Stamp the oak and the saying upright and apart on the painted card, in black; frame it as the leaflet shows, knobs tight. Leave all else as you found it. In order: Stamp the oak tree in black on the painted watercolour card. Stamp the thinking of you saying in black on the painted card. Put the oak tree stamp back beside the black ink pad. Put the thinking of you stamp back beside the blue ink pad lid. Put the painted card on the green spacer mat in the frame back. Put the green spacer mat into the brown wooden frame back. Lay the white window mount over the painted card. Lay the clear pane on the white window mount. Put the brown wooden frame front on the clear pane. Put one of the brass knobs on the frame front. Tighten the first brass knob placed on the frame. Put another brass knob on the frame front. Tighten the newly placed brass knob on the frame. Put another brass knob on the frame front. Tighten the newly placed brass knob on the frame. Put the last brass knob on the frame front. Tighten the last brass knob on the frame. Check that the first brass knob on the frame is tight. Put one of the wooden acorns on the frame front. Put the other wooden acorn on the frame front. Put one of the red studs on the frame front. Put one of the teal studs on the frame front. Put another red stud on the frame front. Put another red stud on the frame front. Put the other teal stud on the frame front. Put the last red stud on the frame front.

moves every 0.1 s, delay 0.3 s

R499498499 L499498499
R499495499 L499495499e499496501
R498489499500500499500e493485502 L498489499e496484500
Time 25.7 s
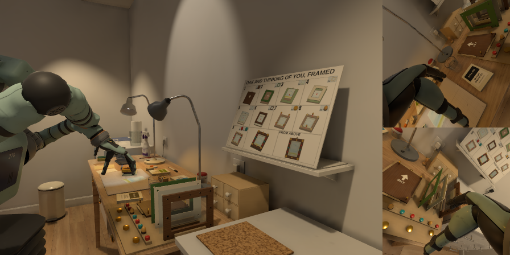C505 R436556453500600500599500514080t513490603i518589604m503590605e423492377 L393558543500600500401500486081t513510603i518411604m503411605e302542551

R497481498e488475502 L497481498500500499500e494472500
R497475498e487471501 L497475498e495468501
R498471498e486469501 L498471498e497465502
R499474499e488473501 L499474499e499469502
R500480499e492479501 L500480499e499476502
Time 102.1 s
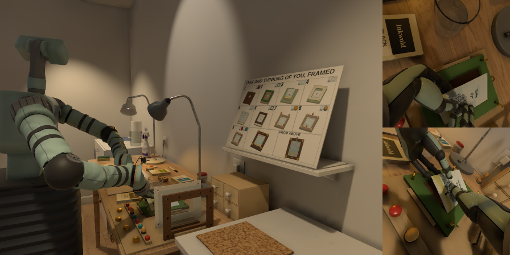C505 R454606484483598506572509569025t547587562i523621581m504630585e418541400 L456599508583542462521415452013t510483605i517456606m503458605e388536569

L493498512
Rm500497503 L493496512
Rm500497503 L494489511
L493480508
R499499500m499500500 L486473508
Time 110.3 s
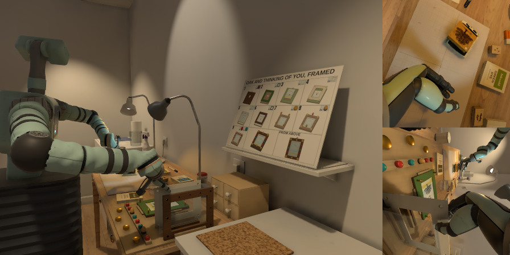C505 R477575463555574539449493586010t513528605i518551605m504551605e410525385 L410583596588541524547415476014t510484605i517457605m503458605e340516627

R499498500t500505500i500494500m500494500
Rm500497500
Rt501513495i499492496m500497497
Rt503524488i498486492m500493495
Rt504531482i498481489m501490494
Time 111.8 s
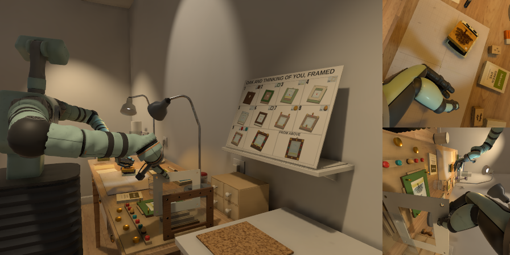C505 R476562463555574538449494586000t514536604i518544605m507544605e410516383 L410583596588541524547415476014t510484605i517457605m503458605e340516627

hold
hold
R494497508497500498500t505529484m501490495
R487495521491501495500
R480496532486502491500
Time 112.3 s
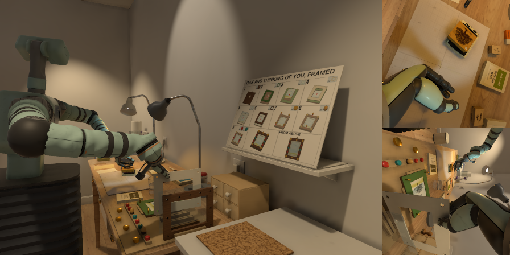C505 R476562463555574539449493586000t513535604i518544605m502544605e410516383 L410583596588541524547415476014t510484605i517457605m503458605e340516627

R475501540482501489500m499489494
R473505542480500488500
R476508540479501487500
R479510537479502487500
R481511535480502487500m503492495
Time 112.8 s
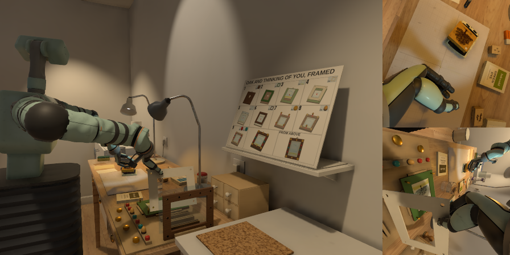C505 R466564480568571517452526583000t513535604i518544605m502544605e420510390 L410583596588541524547415476014t510484605i517457605m503458605e340516627

R482514533479502487500
R482516531478501488500
R482517529478501488500t504529484m501490495
R484520526478501488500
R485522524478500489500
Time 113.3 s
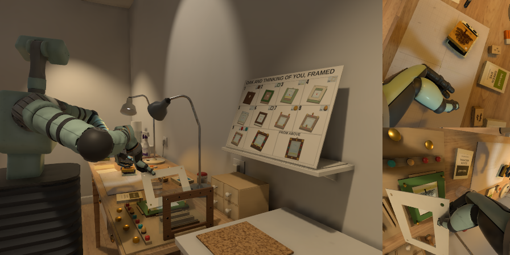C505 R457571498584554489465567565000t514535604i518544605m504544605e437528418 L410583596588541524547415476014t510484605i517457605m503458605e340516627

R486524521478500489500m498489493
R489525517479501489500
R491525513481501490500
R493519507486500494500m503493496
R496508501
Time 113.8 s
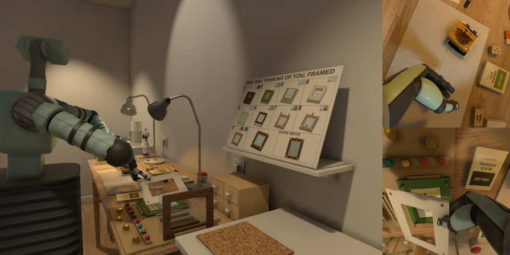C505 R450583511593525472485593532000t513535604i518544605m501543604e437540451 L410583596588541524547415476014t510484605i517457605m503458605e340516627

hold
Rm501491495
hold
R500499499
hold
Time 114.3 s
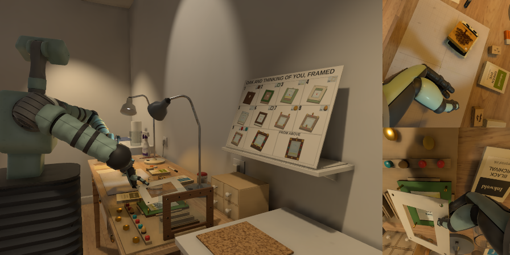C505 R449588513594516470490597520000t514535604i518544605m504544604e434543458 L410583596588541524547415476014t510484605i517457605m503458605e340516627

R500502499499500501500
R501506497497501503500
R501508497497501504500
R501509498497501503500
R501510498498501502500
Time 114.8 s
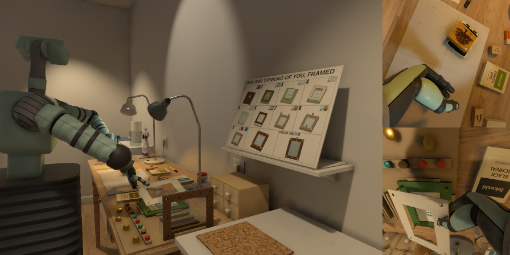C505 R449590513593517469488598518000t514535604i518544605m504544604e434544458 L410583597588541524547415476014t510484605i517457605m503458605e340516627

R500509498
R499506499
hold
hold
hold
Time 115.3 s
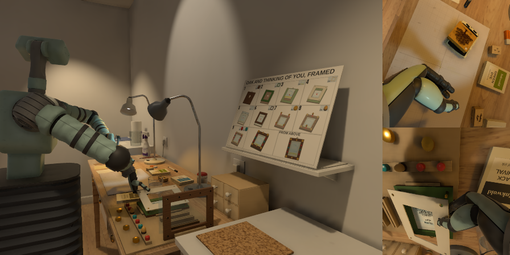C505 R450595512592520467485598515000t514535604i518544605m505544604e433545459 L410583597588541524547415476014t510484605i517457605m503458605e340516627

hold
R499499498
R500499497
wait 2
Rt502521490i498485493m500493497
Rt501507497i499496498m500498499
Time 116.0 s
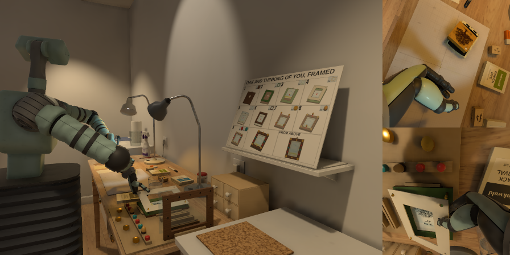C505 R450595512592520467485598516000t514535604i518544605m505544605e433545458 L410583597588541524547415476014t510484605i517457605m503458605e340516627

Rt500499500i500501500m500501500
Rt500499500i500501500m500501500
Rt500499500i500502500m500502500
Rt500498500i500502500m500503500
Rt500494500i500507500m500507500
Rt500488500i500512500m500512500
Rm499510500
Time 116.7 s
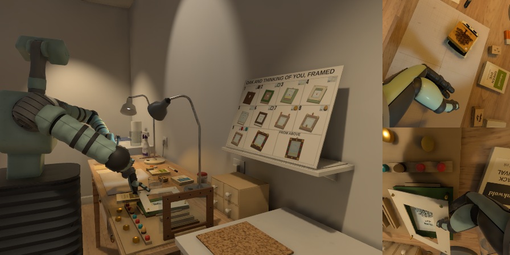C505 R450595512592520467485598516001t513532604i518547605m505546605e433545458 L410583597588541524547415476014t510484605i517457605m503458605e340516627

hold
hold
hold
Rt499499500m500501500
hold
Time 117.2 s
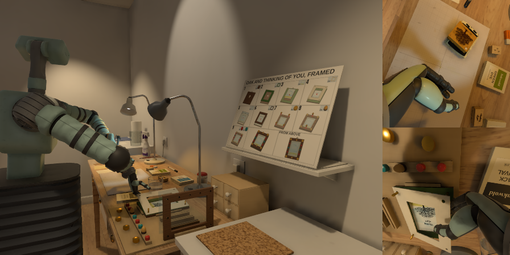C505 R450595512592520467485598516024t513521604i518559605m504558605e433545458 L410583596588541524547415476014t510484605i517457605m503458605e340516627

R499498499500500502500
R500498498500500509500
R501498498501499515500
R501498499502499517500
R501499499502499517500
R501501499503499517500
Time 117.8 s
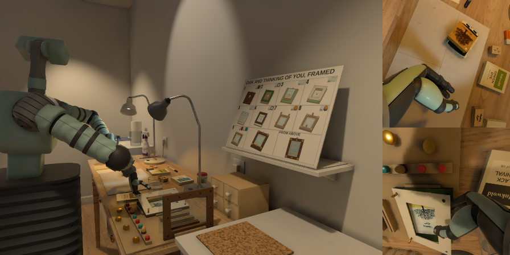C505 R450596512590528467476596516026t512520604i518559605m504559605e434544457 L410583597588541524547415476014t510484605i517457605m503458605e340516627

R502502499504500517500
R502503499505500516500
R502504499506500516500
R502503502507500518500
R501502506507500517500
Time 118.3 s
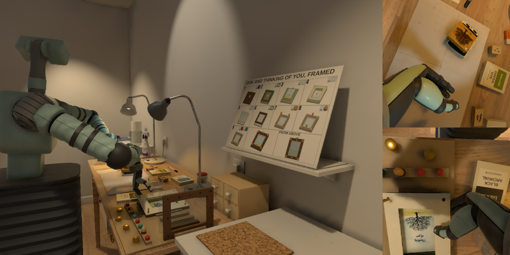C505 R450598512575560472443580521026t512520604i518559605m504559605e436541451 L410583596588541524547415476014t510484605i517457605m503458605e340516627

R500501509505500513500
R498500510503500508500
R497499511502500504500
R497498510501500502500
R498498505
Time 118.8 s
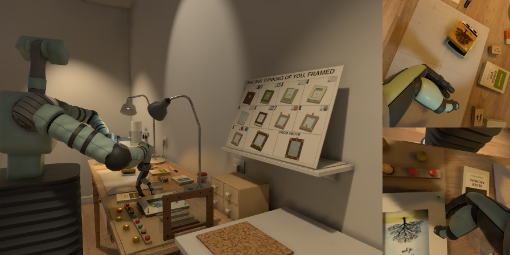C505 R450601516555581479424559528026t512520604i518559605m504559605e436542450 L410583596588541524547415476014t510484605i517457605m503458605e340516627

hold
hold
R499496499t500501500i499499500
R499486499501500500500t500502500i499498500
R501475498503501501500t501508499i499494499m500498500
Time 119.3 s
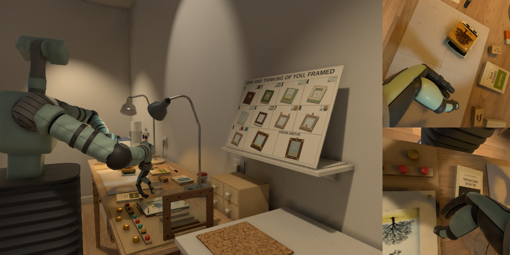C505 R450600519554582479423558529026t512520604i518559605m504559605e436542453 L410583596588541524547415476014t510484605i517457605m503458605e340516627

R504464492508504502500t500502500i500498500m499500500e507489480
R507456484513506503500t501508499i500495499m500497500e507488466
R511456475515507503500t500497500i500502500m500499500e504487456
R516461467516508503500
R519468461516508503500
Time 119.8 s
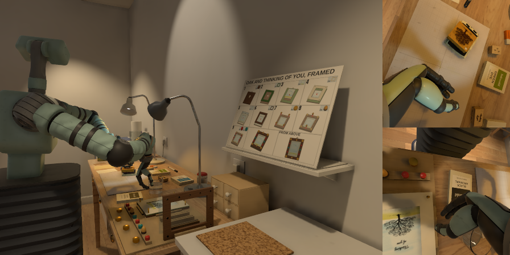C505 R451585516551585487424551539018t513525604i517555605m503558605e439537444 L410583597588541524547415476014t510484605i517457605m503458605e340516627

R521474458516508502500
R522479456517508502500
R522483454517508501500e474499450
R522485452516508500500e471500455
R522487452516508500500e469500460
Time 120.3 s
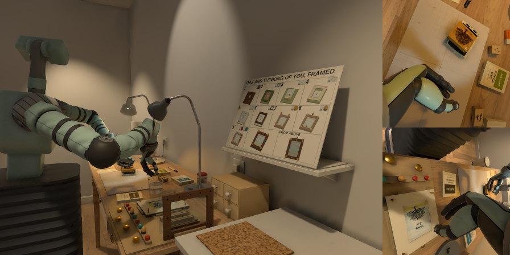C505 R461569496546588508429531564022t513522604i517557605m504557605e433532414 L410583596588541524547415476014t510484605i517457605m503458605e340516627

R522489452517508499500e469502467
R522492451516508498500
R521497452516508498500
R520501453515508498500
R516503460512507498500
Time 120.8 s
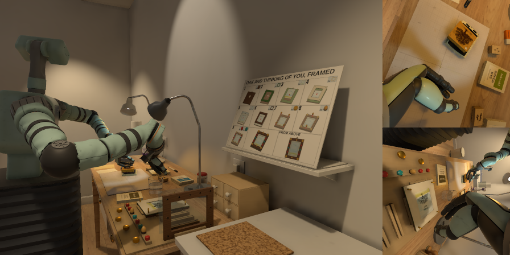C505 R474562471549582528440509580022t513522604i517557605m504557605e416532392 L410583596588541524547415476014t510484605i517457605m503458605e340516627

R512504469509505498500
R506503483
R501501495
hold
hold
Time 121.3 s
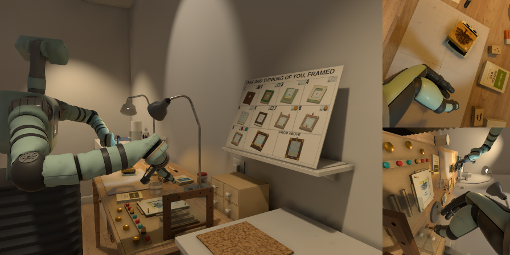C505 R482563452555574539448493585022t513522604i517557605m504557605e406538388 L410583596588541524547415476014t510484605i517457605m503458605e340516627

hold
hold
hold
R498498501
hold
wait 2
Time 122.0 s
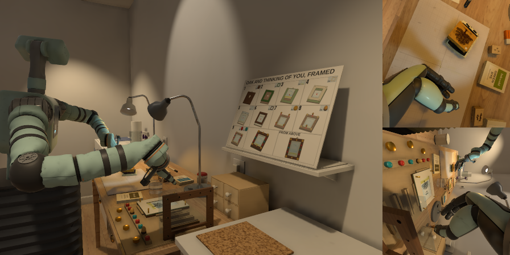C505 R482564452555574539448494585022t513522604i517557605m504557605e406538388 L410583596588541524547415476014t510484605i517457605m503458605e340516627

R500509500
R500520501
R499523501501501500500
R499520500
R498510500
